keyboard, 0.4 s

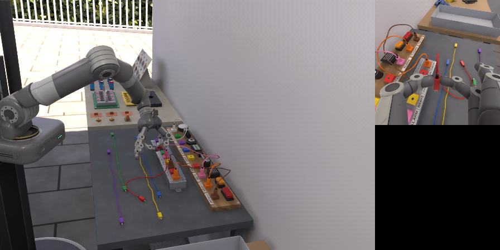R -90 713 1371, 38 65 -66, -87 0 -50, 9, tips 0 -18 157, 30 95 176, 0 14 160, -30 95 176. Base. Camera 863, 2 39 92, 100 -6 0

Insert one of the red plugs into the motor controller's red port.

> d67 f33 s31 k4 q1 l3 x9
